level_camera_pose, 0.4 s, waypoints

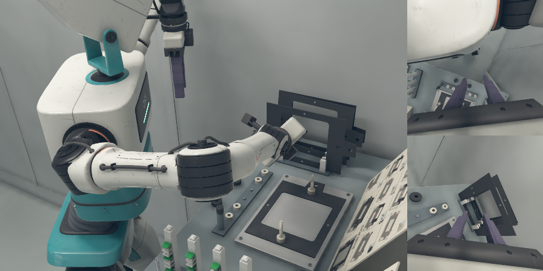R 186 709 1055, 30 55 78, 74 -65 18, 46. L -98 559 1123, 0 100 0, 2 0 100, 48. Base. Camera 828, -3 53 84, 100 6 0
R547677514530555578574435518046 L475640531500600500502500600048 B500500500

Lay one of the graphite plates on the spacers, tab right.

R552672521542528586540409510046 L476640531
